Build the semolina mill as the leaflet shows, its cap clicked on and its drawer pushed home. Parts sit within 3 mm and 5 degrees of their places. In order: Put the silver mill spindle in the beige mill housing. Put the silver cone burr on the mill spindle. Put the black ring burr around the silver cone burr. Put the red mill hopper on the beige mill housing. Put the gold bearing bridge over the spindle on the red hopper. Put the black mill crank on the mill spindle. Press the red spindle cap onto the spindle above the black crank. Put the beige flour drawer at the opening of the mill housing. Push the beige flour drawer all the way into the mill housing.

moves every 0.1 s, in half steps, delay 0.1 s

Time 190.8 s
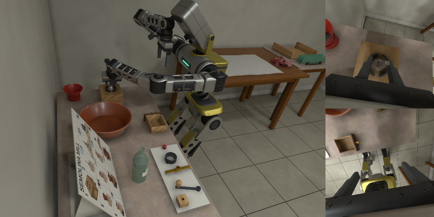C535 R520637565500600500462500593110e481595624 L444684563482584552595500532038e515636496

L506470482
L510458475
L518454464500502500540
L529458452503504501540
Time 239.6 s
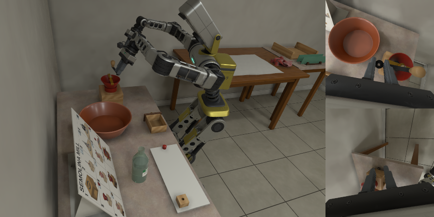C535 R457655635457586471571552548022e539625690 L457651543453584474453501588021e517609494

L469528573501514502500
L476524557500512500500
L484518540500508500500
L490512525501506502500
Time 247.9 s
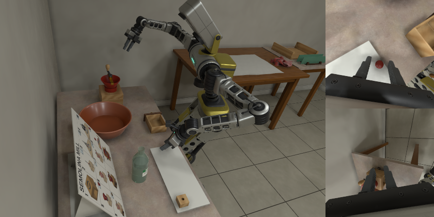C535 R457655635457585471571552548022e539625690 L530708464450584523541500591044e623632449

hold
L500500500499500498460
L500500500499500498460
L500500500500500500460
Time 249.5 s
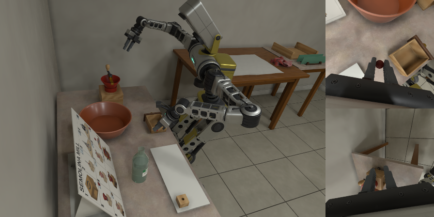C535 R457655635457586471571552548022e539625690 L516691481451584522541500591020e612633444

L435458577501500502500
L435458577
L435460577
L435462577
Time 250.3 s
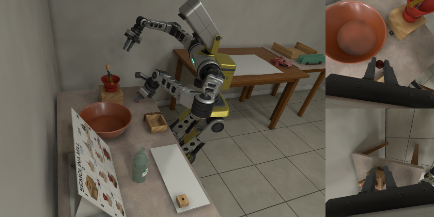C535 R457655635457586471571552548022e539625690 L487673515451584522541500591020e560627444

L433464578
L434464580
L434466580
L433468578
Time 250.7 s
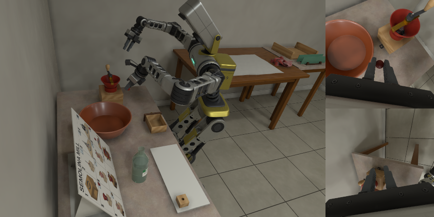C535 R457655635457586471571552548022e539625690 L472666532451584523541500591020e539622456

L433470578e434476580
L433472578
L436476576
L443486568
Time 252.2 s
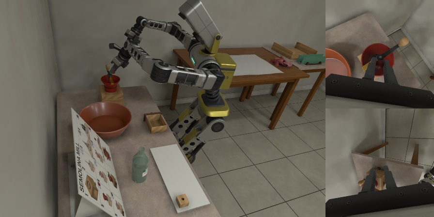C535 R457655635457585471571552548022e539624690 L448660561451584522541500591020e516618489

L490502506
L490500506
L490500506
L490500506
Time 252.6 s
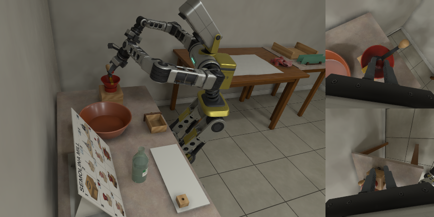C535 R457655635457585471571552548022e539624690 L446660561451584522541500591020e515618491

L490502506
L490502506
L492504502
L496506500
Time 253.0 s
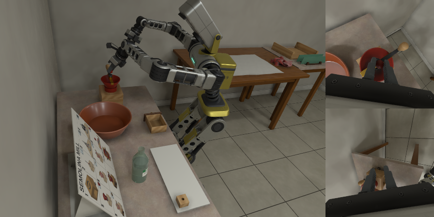C535 R457655635457585471571552548022e539624690 L443660563451584522541500591020e515618494

L500510500
L500510500
L500510500
L499510498
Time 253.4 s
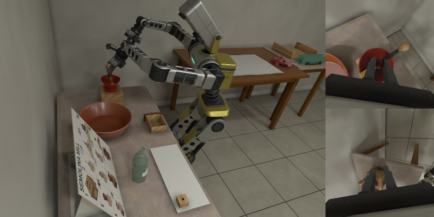C535 R457655635457585471571552548022e539624690 L443662563451584522541500591020e514619494

L500512500
L500510500
L500510500
L500514500
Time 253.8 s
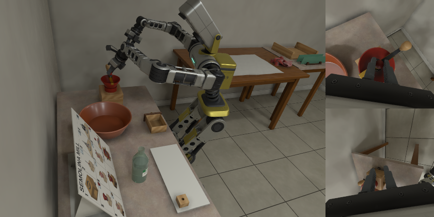C535 R457654635457585471571552548022e539624690 L443664563451584522541500591020e514620494

L500516500
L500520500
L500522500
L500524500
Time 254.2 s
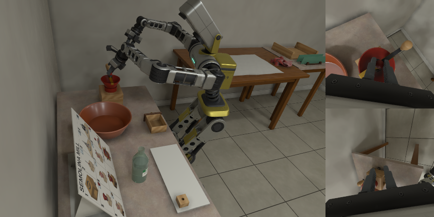C535 R457654635457585471571552548022e539624690 L443664563450584522541500591020e514620494

L500520500
L500516500
L500512500
L500508500
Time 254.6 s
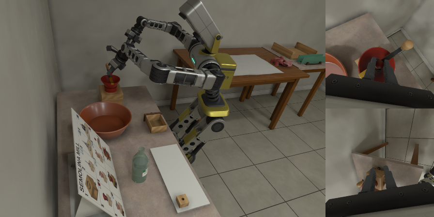C535 R457655635457585471571552548022e539624690 L443664563450584522540500591020e514621493

L502506496
L504506491
L504506488
hold
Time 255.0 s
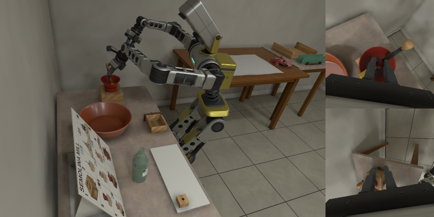C535 R457655635457585471571552548022e539624690 L443664562450584523541499591020e515621492

L501506497
L498506501
L497506507
L497506507
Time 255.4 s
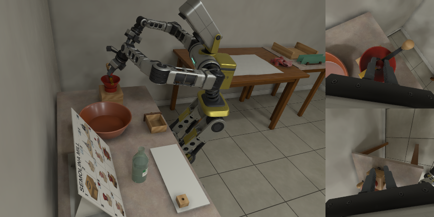C535 R457654635457585471571552548022e539624690 L443664562451584523541499591020e515621492

hold
hold
L500500500
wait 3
R506502487500502496540 L498500501500500500517
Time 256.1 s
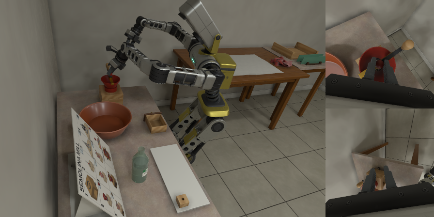C535 R457655635457585471571552548022e539624690 L443664562451584522541500591020e514620493

R515506470500502488540
R525510452501502486540 L501490502
R531514439500502484540 L503476501
R539520422498504485540 L507456496
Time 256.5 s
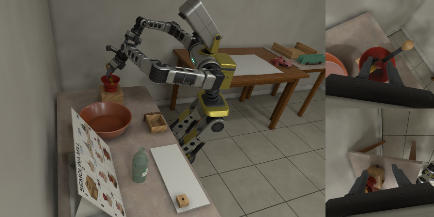C535 R460656629463588471575547547069e536624688 L443663562451584522541500591037e514620494

R545524412498504485510 L509440488
R546526406501502486500 L512428469
R547526404499502487500e457486463 L513424452
R547526404497502488500 L510440431
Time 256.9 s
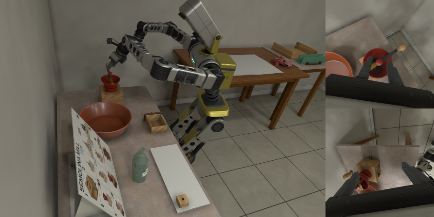C535 R469661611472592472581538545110e528623683 L445651559451584522541500591037e516615491

R547526404498502489500 L507460419
R545528405498502489500 L503484421
R545528405498502489500 L500500434
R545528405498502489500 L498512459
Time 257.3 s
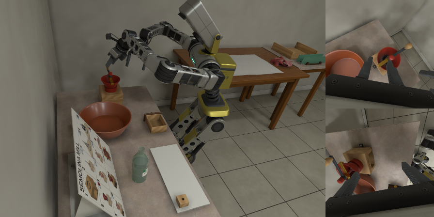C535 R479666590479594471585532543110e518621672 L447642543451584522541500591037e522612480

R547528404499500491500 L497518480
R546526406498500492500e458498423 L498514492
R546526406498502492500e462498418
R545526405498502492500e465506411
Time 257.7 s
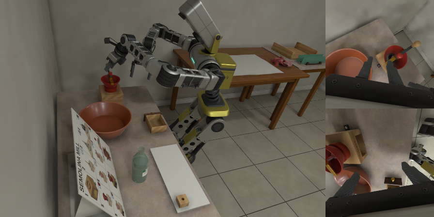C535 R489673569486595471587526542110e508621657 L446645537451584522541500591037e523614476

R545530405499502491500e469512411
R545530405498502489500e476512407
R545530405497500490500
R546532406497502490500
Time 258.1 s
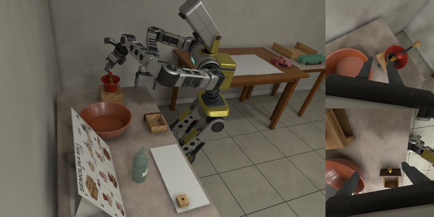C535 R499679549492595470589520540110e501623637 L446644537451584522541500591037e523614476

R546534406497502488500
R545534409496502486500
R543536413496502486500
R537536426496504486500
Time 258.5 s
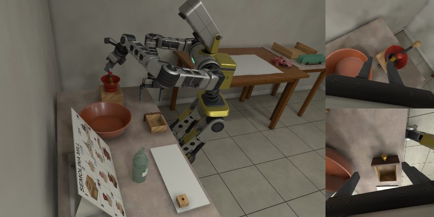C535 R509686528500595469591512538110e500628617 L446644537451584522541500591037e523614476

R530534442495504484500
R519530463495502484500
R512524477494502487500
R505512490
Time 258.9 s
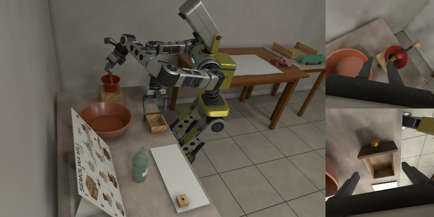C535 R516694515511594466593502536110e502636605 L446644537451584522541500591037e523614476

R501504497499500498500
R500500500
hold
R500500500
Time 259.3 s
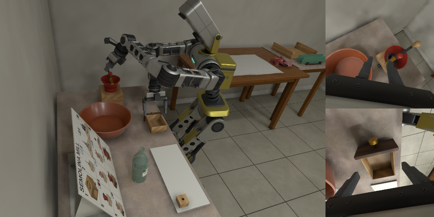C535 R517695514513593465593500536110e503638605 L446644537451584522541500591037e523614476

R499508503
R499518503
R499530503
R499538503
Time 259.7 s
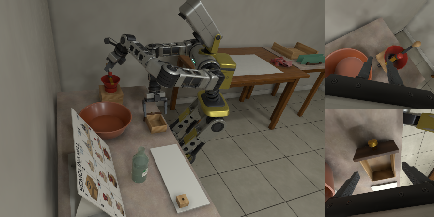C535 R517698514513593465593500536110e503639605 L446644537451584522541500591037e523614476

R499540503
R500536500
R500526500
R500518500
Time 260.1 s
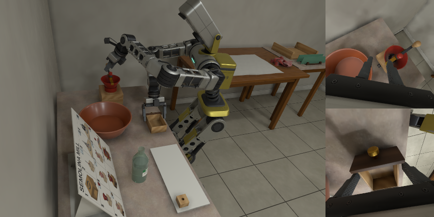C535 R517706514513593465593500536110e503643605 L446644537451584522541500591037e523614476

hold
hold
R500500500500500500460
R500500500500500500460
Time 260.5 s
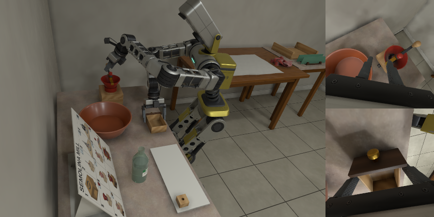C535 R517708514513593465593500536110e504645605 L446644537451584522541500591037e523614476

R500500500500500500460
R500500500500500500490
R500500500500500500490
R500500500500500500490
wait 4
R500486500500506500500
R498472504502516499500
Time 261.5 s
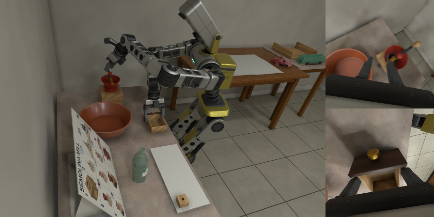C535 R517707514513593465594500535091e504645605 L446644537451584522541500591037e523614476

R488462519504536500500
R479460539505554501500
R470464563505560501500
R464474583506558499500
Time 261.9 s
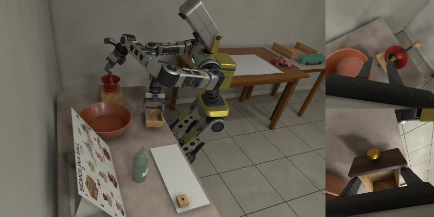C535 R513699520502594465600500505091e502639609 L446644537451584522541500591037e523614476

R459484595506552499500
R459492598506546499500e495476585
R460496599506540499500e501480586
R460500599503536498500e507486585
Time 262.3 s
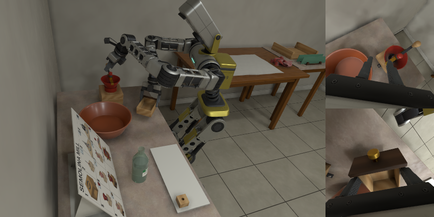C535 R505696541490595471595500468091e500633625 L446644537451584522541500591037e523614476

R457504599503536498500e512494586
R456506597505538497500e517496581
R455508595505542497500
R454510589505548497500
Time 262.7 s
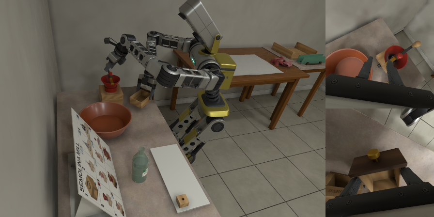C535 R495697562485596477582499443091e502631644 L446644537451584522541500591037e523614476

R456516574505550497500
R462518556505550497500
R470518532502546496500
R476516515502538496500
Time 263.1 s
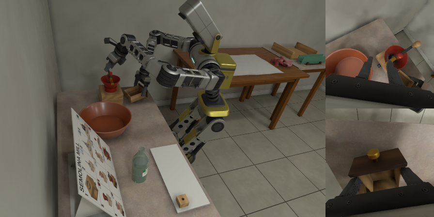C535 R486701577480597487555500417091e506632654 L446644537451584522541500591037e523614476

R486510504502522499500
hold
hold
hold
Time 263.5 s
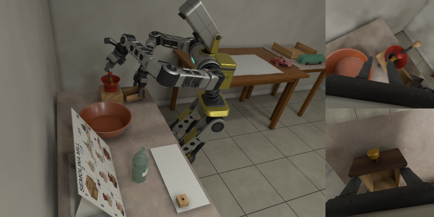C535 R484703578479597490543500410091e505634653 L446644537451584522541500591037e523614476

hold
R497498499501498497500
R493496497502498496500
R491496496504498495500
R491496496502496496500
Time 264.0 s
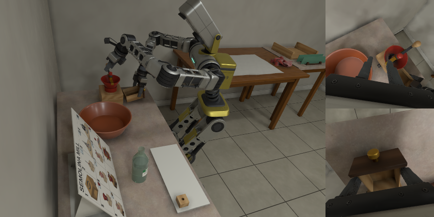C535 R483702578481598491544500410091e505633652 L446644537451584522541500591037e523614476

R490498495
R490498495
R491500496
R491496501
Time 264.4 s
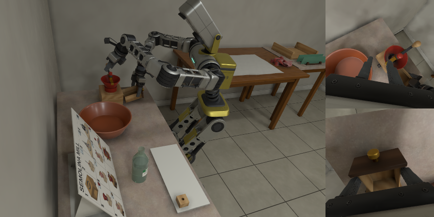C535 R481702577483598492545500411091e504633650 L446644537451584522541500591037e523614476

R493494504
R494492506
R495492508
R494492506
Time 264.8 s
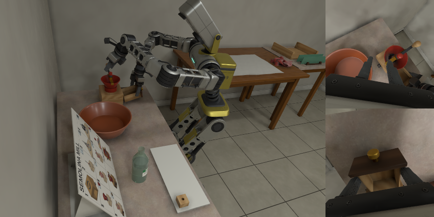C535 R479701577483598491545500411091e504633651 L446644537451584522541500591037e523614476

R492494502499502505500e500490500
R489500497497506511500
R488504496496508512500
R491508496496508512500
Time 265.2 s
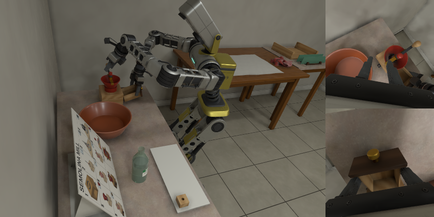C535 R479701577481598490545500411091e505632651 L446644537451584522541500591037e523614476

R493508497496508512500
R495508499496508512500
R493508497497508511500
R492508495498508508500
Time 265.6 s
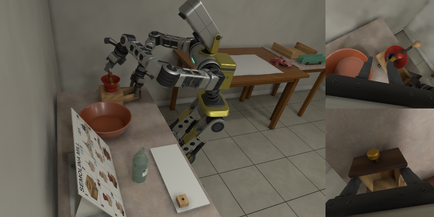C535 R478703576473595488541500409091e505633652 L446644537451584522541500591037e523614476

R494508494497506507500
R494508494497506507500
R496508493499506505500
hold
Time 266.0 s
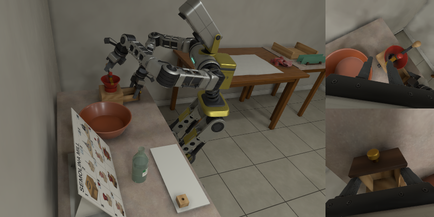C535 R476704574467593487537500407091e504635651 L446644537451584522541500591037e523614476

R501504497500500500500
hold
hold
R493502497
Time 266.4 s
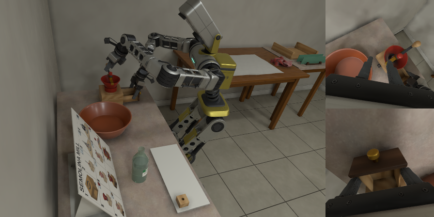C535 R476705574465593487535500407091e504636650 L446644538451584522541500591037e523614476

R484502493
R472502489500500500500
R464502487
R463502485
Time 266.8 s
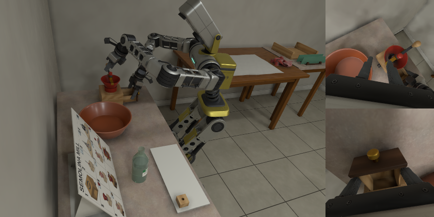C535 R473705572465593487536500407091e504636648 L446644537451584522541500591037e523614476

R467502487
R476502491
R482502494500500500519
R491502496
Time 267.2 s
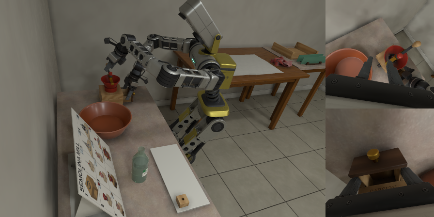C535 R466705570465593487536500407091e503637645 L446644537451584522541500591037e523614476

hold
hold
R500498500
R498486501
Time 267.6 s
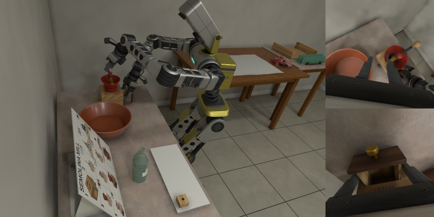C535 R465705569465593487536500407110e502637644 L446644537451584522541500591037e523614476

R500472500
R500454500e499472503
R505444501e500464507
R531456512e506472522
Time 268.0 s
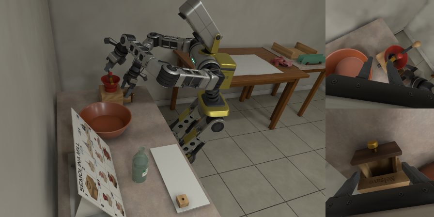C535 R465698569465593487536500407110e502634645 L446644537451584522541500591037e523614476

R558480523500500500460e511488533
R573498528500500500460e514496538
R569512526501500497460e511502530
R543534516501500497481e505514516
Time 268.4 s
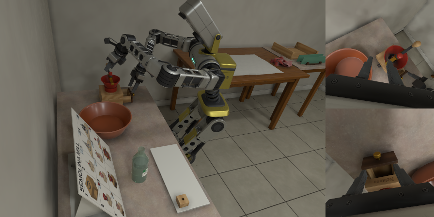C535 R477694574465593486536500407056e504630651 L446645537451584522541500591037e523614476

R512550504
R485546495
R468528486
R457512484
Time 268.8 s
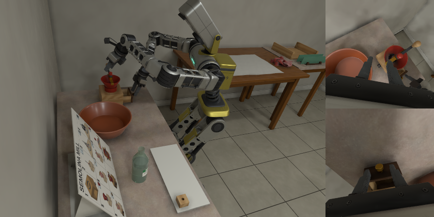C535 R478703574465593487536500407050e505634652 L446644537451584522541500591037e523614476

R452504482
R452500482
R457498484
R469498488
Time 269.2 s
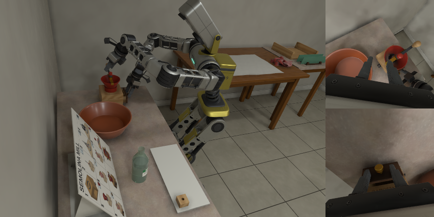C535 R468704571466593487536500407050e503635647 L446644537451584522541500591037e523614476

R480498494
R485500495
R487500494
R491500496
